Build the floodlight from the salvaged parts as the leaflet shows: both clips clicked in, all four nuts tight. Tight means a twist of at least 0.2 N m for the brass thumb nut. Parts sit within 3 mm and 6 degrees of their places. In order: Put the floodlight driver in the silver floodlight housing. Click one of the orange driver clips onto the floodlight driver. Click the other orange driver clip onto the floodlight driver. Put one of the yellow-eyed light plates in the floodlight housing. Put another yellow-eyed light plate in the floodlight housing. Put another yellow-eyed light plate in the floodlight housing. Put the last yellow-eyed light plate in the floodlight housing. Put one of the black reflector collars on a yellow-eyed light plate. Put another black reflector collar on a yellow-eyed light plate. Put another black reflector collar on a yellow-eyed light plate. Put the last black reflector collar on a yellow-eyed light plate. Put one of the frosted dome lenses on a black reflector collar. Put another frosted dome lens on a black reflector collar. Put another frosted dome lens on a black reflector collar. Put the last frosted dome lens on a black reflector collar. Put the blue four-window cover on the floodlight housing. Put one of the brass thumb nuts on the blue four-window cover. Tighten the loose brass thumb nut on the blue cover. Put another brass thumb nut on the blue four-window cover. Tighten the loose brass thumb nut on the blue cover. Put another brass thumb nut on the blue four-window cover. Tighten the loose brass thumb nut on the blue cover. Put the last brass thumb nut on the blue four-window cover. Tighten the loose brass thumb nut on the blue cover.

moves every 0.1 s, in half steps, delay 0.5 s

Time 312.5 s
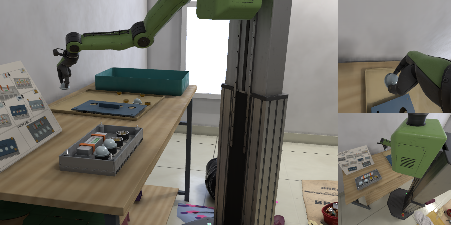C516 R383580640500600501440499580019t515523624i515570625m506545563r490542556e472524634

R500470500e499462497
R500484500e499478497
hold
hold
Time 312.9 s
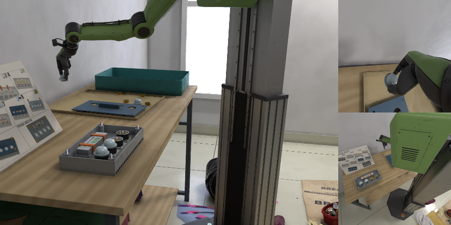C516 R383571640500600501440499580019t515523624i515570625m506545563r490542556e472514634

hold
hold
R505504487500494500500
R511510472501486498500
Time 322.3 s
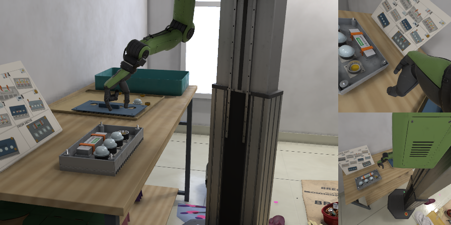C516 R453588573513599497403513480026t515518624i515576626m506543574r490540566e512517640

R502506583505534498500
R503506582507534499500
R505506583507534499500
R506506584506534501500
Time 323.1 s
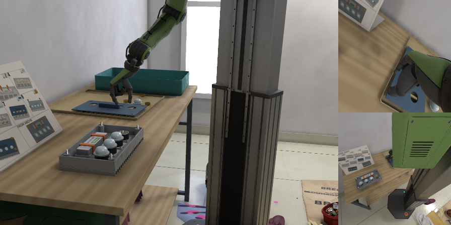C516 R454592609517599497406517530026t515518624i515576626m506543574r490540566e505500657

R514502581508534507500
R514502581507534508500
R515502579507532508500
R517502576506530510500
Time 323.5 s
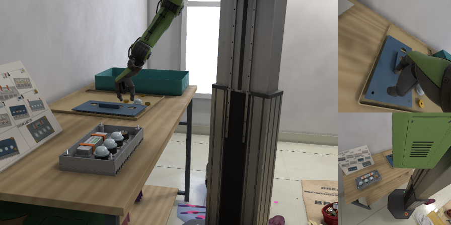C516 R455593627513599497417513553026t515518624i515576626m506543574r490540566e503493662

R516506570504528509500
R516510562502526508500
R516512550503522506500
R513514542502518505500
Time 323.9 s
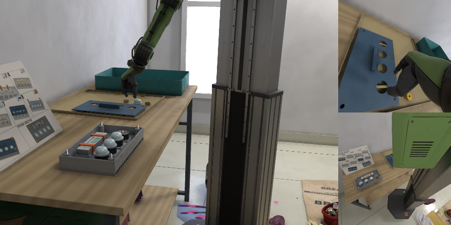C516 R458594645507600499432506573026t515518624i515576626m506543574r490540566e503488664

R512514532500514504500
R510512524501512503500
R505508516501508503500
hold
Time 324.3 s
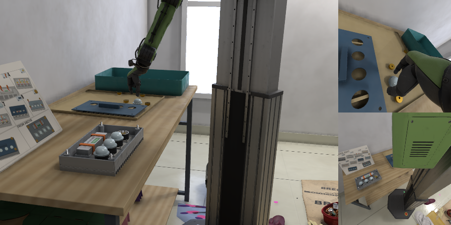C516 R461596660501600500449500586026t515518624i515576626m506543574r490540566e505487665

hold
hold
hold
hold
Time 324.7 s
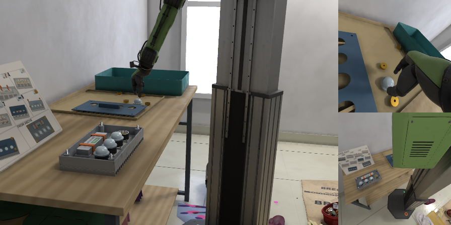C516 R463599667498600501458498591026t515518624i515576626m506543574r490540566e507488665

R501500498
R499500497
hold
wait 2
R500516500501500498500t500498500i500502500
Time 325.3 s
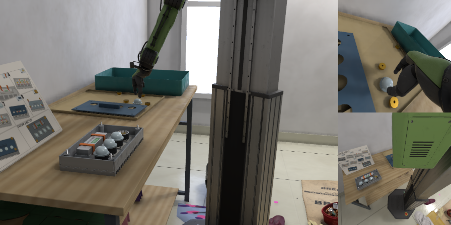C516 R463599667498600501458498591026t515518624i515576626m506543574r490540566e507488665

R500532500500500496500
R500532500
R500522500499502497500
R500516500
R501512498
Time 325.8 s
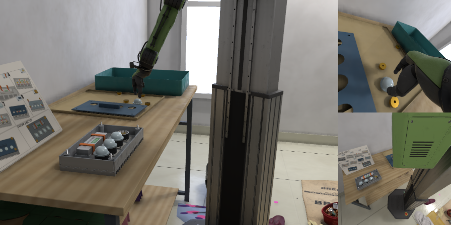C516 R463599667498600501458498591026t515518624i515576626m506543574r490540566e507490664

hold
hold
hold
hold
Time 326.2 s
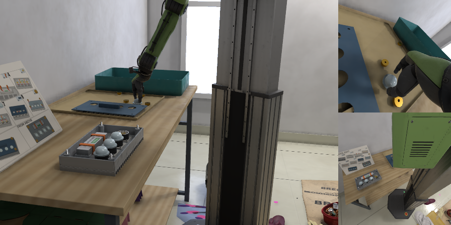C516 R463605667500600500459500591029t514516624i515577626m506543574r490540566e509495661

Rt500505500i500495500
R500500500i500494500
Rt500505500i500494500
Rt500505500i500493500
R500500500i500493500
Rt500501500i500493500
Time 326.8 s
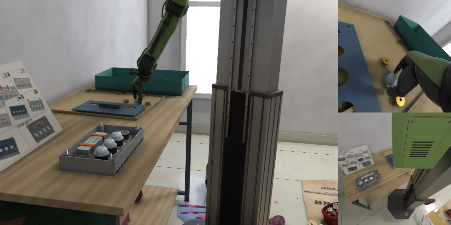C516 R463607667500600500459500591028t514517624i515577626m506543574r490540566e509496660

Rt501504499i501494498
Rt501509498i501491497m500500498r500500498
R500498500t501511498m500500497r500500497
R501482498501500503500t501511498i501492498m500500497
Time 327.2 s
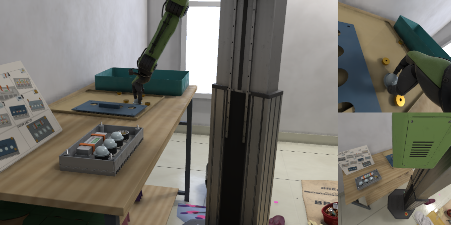C516 R463607667500600500459500591019t515522625i515570626m506543574r490540566e509496660

R501464498501498503500m500500497r500500497
R497454489502492501500i501491498m500500497r500500497
R490452476501484498500t500509498m500500497
R484456455498474495500m500500497r500500497
R478464437498466492500
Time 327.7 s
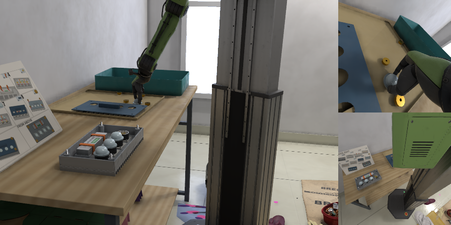C516 R463606667500600500459500591018t515522624i515568625m507543571r490540563e508495661

R476478427497462489500m500500497r500501497
R480490425495460488500
R481496423495458488500
R484498422494458490500m500501498r500501499
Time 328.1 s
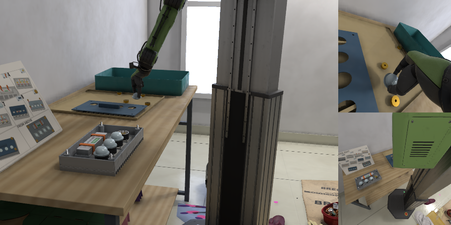C516 R462596663500600501451499587018t515523624i515568625m507543568r490540560e504485666

R485500423493460492500
R487500424493458492500
R488498423494458494500
R491496422493458496500
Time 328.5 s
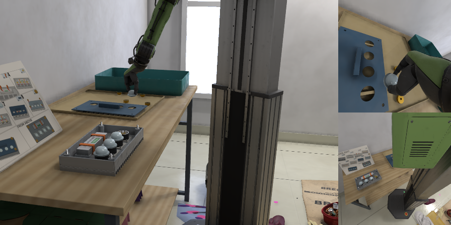C516 R457592647508600500429506570018t515523624i515568625m507543565r490541557e500485665

R493494423495458497500
R496494425494456499500
R497494423493456501500
R499494424494456503500
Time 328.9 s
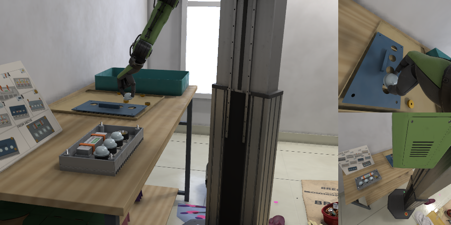C516 R455592631515599500411514544019t515523624i515568625m507544563r490542556e500489663

R500492425495458504500
R505490425494458506500
R507488426495458509500
R506488432495460509500
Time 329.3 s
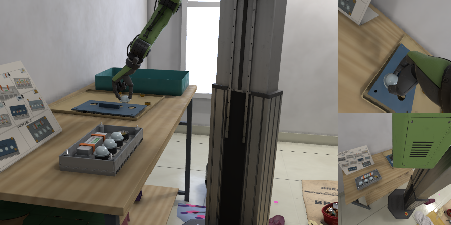C516 R453591614517599500402517513019t514523624i515568625m507544563r490542556e501494660

R506490439495466509500
R509492446497470510500
R507492454497474510500
R507492463497478510500
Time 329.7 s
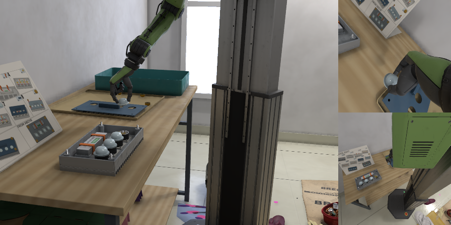C516 R454589598513599502403513481019t514523624i515568625m507544563r490542556e505501656

R507494472498484508500
R504494477497490505500
R502496488498494503500
hold
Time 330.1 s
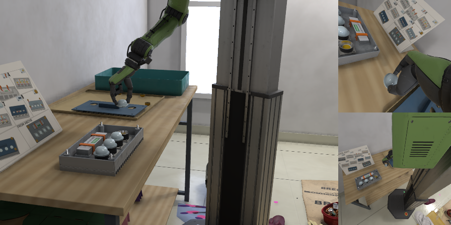C516 R455587585505600501410505457019t514523624i515568625m507544563r490542556e510506652

R502500501500500500500
hold
hold
hold
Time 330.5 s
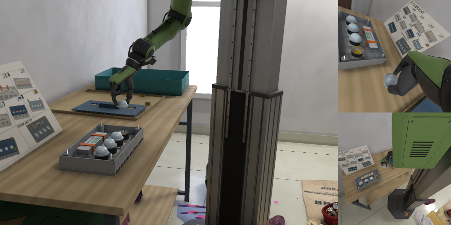C516 R455586579500600500415500447019t514523624i515568625m507544563r490542556e512508650

B500500504
B500500516
B500500533
R499500497 B500500548
R500500496 B500500559
B500500567
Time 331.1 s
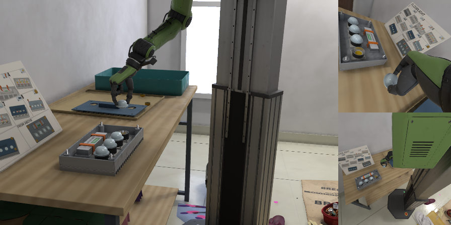C516 R456586579500600500415500447019t514523624i515568625m507544563r490542556e512508650

B500500570
B500500567
B500500560
B500500549
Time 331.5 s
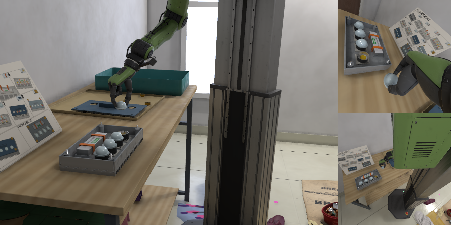C516 R455586568500600500422500438019t514523624i515568625m507544563r490542556e502508643

B500500535
B500500518
R499500502
hold
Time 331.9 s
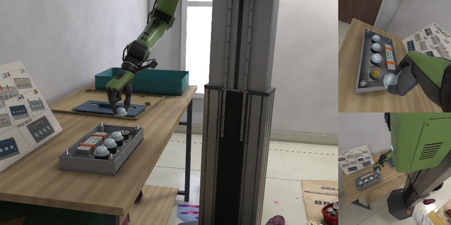C516 R459586547500600500436500423019t514523624i515568625m507544563r490542556e490508631

hold
hold
hold
R498518499
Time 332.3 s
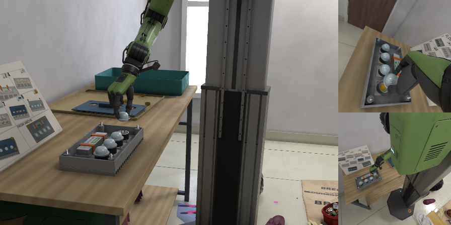C516 R462586538500600500443500418019t514523624i515568625m507544563r490542556e486508626

R497534501500502500500
R497540501
R498538499
R500532500
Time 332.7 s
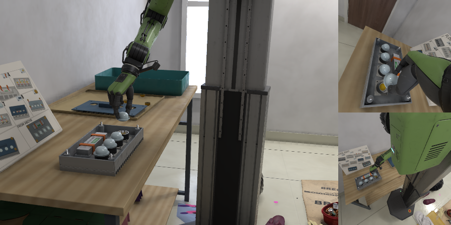C516 R461586539500600500443500418019t514523624i515568625m507544563r490542556e486508626

R500524500
R500518500
R500512500
R500508500
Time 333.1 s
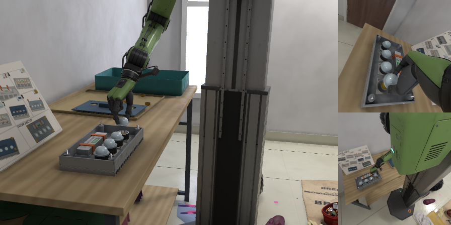C516 R461593539500600500442500419019t514523624i515568625m507544563r490542556e490512623

R500506500
hold
hold
Rt500507499i501493499r500501500
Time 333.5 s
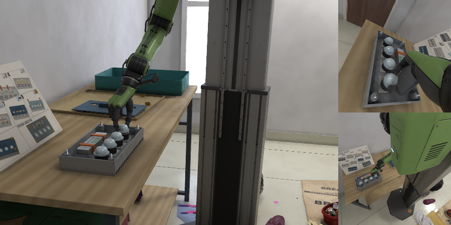C516 R461598539500600500442500419019t514523624i515568625m507544563r490542556e492514621

Rt500502500i500498500r500501500
Rt500499500i500501500r500499500
R500502500t500498500i500502500r500499500
Rt500497500i500503500
Rt500496500i500504500
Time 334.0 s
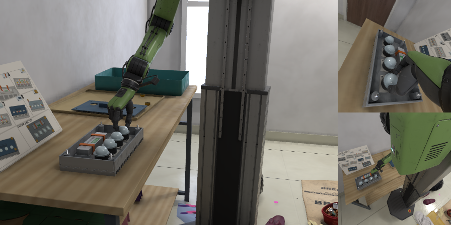C516 R461599539500600500442500419021t514521624i514569625m507544563r490542556e492515621

Ri500504500
Ri500504500
Rt501500500i500501500
Ri500501500m500499504r500499504
R500498500m500500506r500499505
R500492500m500500506r500499505
R500482500m500500506r500499506
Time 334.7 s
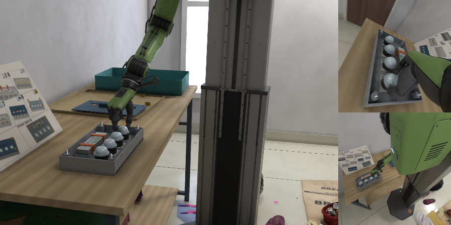C516 R461599539500600500442500419027t514517624i514575625m507544563r490542556e492515621

R500466500m499500505
R500454500
R502468501m500500502
Rr500500501
Rm500500501
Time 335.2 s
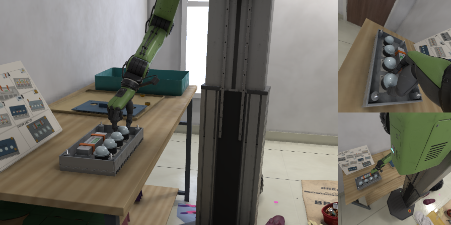C516 R461598539500600500442500419027t515518624i514575625m507544569r490541561e491514622

R500500500
hold
Rt500497501i501505501m500500505
Rt500488502i501514502m499505523
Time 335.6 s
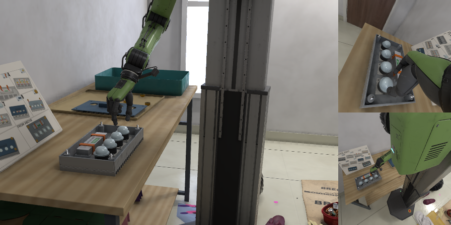C516 R461591539500600500442500419027t515518624i515575625m506544573r490540565e488511624

Rt500478500i503522500m498528543
Rt500475498i507523498m498552544
Rt500482497m501555526
Ri506508498m502532507
Rm502516499
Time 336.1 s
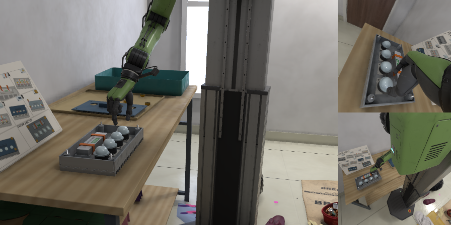C516 R461591539500600500442500419034t515513625i515582627m506543582r490540566e488511624

hold
hold
hold
hold
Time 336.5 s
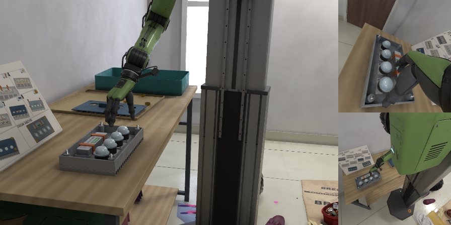C516 R461591539500600500442500419096t515489623i522605625m505600626r490540566e488511624

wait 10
R496492511497496501500t500505501i500499500m500497500
R492486527495490502500t500514501i500491500m500489500
R486484545493484501500t500515501i500490500m500487500
R482486557494480499500t500513500i500492499m500487500
R478490568496476495500t500512500i500491499m500487500
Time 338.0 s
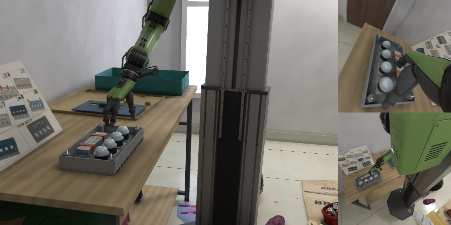C516 R461591539500600500442500419096t515488623i524603625m506606625r490540566e488511624

R477496574498474492500t500513500i500489500m500488501
R475500578499474490500t500514500i500488500m500488500
R474502579500476488500t500511500i500488500m500488500
R474510584500480491500t500509500i500488500m500488500
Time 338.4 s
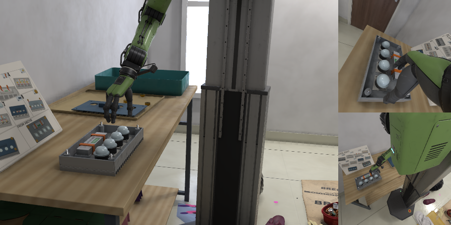C516 R459588546500600496449497414076t515502624i524593626m506594625r490540566e478499631

R475516587501486494500t500499500i500499500m500499500
R475518587502492497500t500504499i500498499m500498499r500500499
R473516586503496499500t500500499i500498500m500499500r499500500
R475514587502496501500t500504500i500496500m500496500r500500499
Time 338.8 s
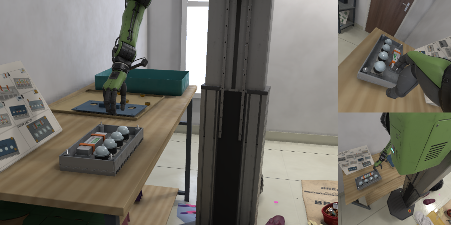C516 R453587562507600495466498406047t515518624i524580625m506579625r490540566e464483633

R475510587500496500500t501506499i500495500m500495499r500500497
R476506589t500499500i500499500m501500500r500500501
R476502589t500502500i500498500m500498500r500500501
R478498589501500503500t500499501m500500501r500500502
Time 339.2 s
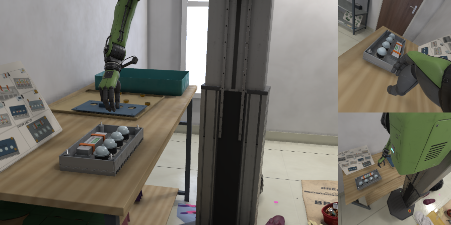C516 R448591580511599497475500403035t515523624i524574625m506573625r490540566e463479634

R478496589t500502500m500499500
R480492585501500503500t500499500i500501500
R484490578501500503500i500500501
R487490568503500504500i500499500
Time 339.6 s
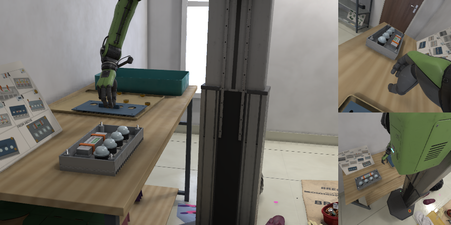C516 R442592599512599497477499403029t515526624i524569625m507569625r490540565e465479636

R489488560503502504500i500499500
R492488552501502503500
R492490544500502504500
R495492534
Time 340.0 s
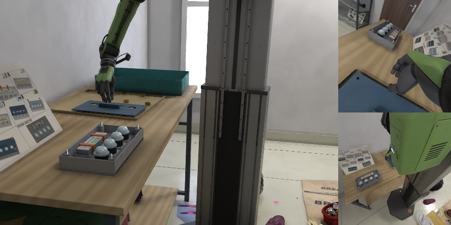C516 R437591618510599497477499403028t515526624i524569625m507568625r490540566e468481637

R497494526
R498496515502500501500
hold
hold
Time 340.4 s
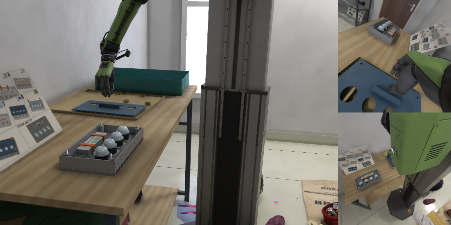C516 R435589631507600497476499403028t515525624i524568625m507568625r490540566e469483637

hold
R501504498
R501518498e502516501
R501534498e500534500
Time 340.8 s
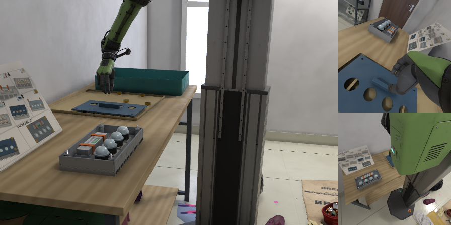C516 R434588636506600497476499403028t515525624i524568625m507568625r490540566e470483637

R499546502e500544500
R499546502e500546500
R499536502e500536500
R500516500
R500502500
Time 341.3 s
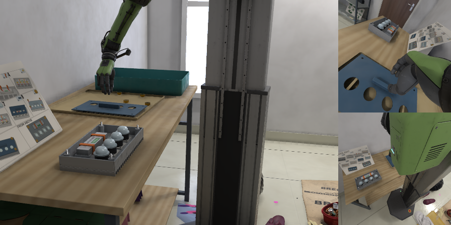C516 R434590635505600498476499403028t515525624i524568625m507568625r490540566e470487637

hold
hold
hold
R500512500503502504500
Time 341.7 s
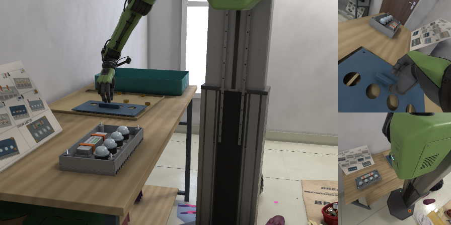C516 R434599635505600498476499403028t515525624i524568625m507568625r490540566e470495637

R499522497503504506500
R501522498503504506500
R501516498502502505500
R500512500500502504500
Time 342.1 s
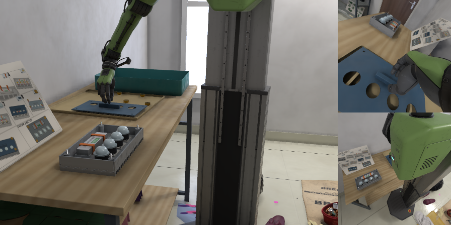C516 R434599635505600498476499403028t515525624i524568625m507568625r490540566e470494637

R500510500501502503500
hold
hold
hold
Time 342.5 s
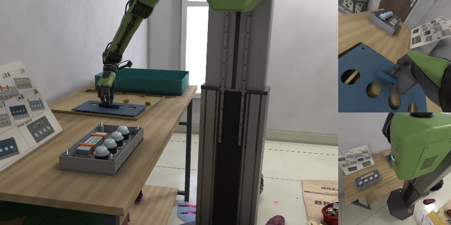C516 R434602635501600500473500404028t515525624i524568625m507568625r490540566e472497637

hold
hold
hold
hold
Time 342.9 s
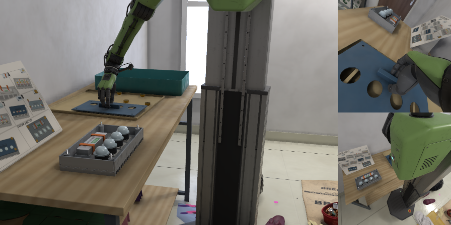C516 R434604635500600500472500404028t515525624i524568625m507568625r490540566e472498636

Rt500504500i500495500m500496500
hold
Ri500495500m500496501
Rt500503501i500495500m500496501
Rt500503500i500495500m500495500
Rt500504500i500494500m500494500
Rt500505500i500499500m500494500
Rm500499499
Rt500501500i500497499m500498499
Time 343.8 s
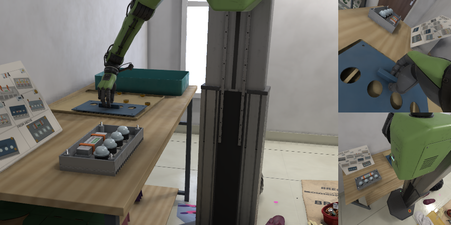C516 R434604635500600500472500404019t515529624i524562626m507564626r490540566e472498636

Rt500509497i499492498m499494497r500500499
Rt501518493i498487496m499488495r500500497
Rt502524490i497485495m499486494
Rr500500497
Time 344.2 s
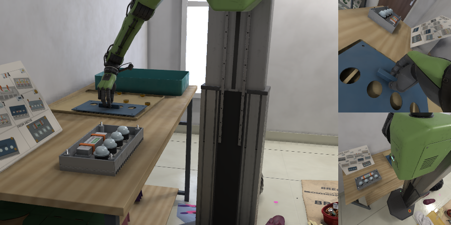C516 R434604635500600500472500404012t515533625i524560626m507560626r490540566e472498636

Rt503525490m499487494r500500497
Ri497486494
Rr500500497
hold
Rr500498498
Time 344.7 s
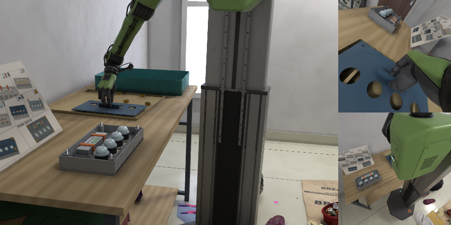C516 R434604635500600500472500404008t515534624i524557626m507558625r490540563e472498636

hold
hold
hold
hold
hold
